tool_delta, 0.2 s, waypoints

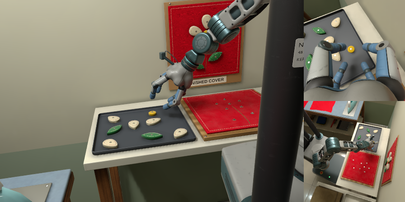R 12 347 881, -60 77 20, 75 45 49, 69, tips 0 -44 157, 44 0 157, 0 44 157, -44 0 157. Camera 409, -3 38 93, 100 8 0

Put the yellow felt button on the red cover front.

R501489543500500499501t500500500i500500500m500500500r500500500
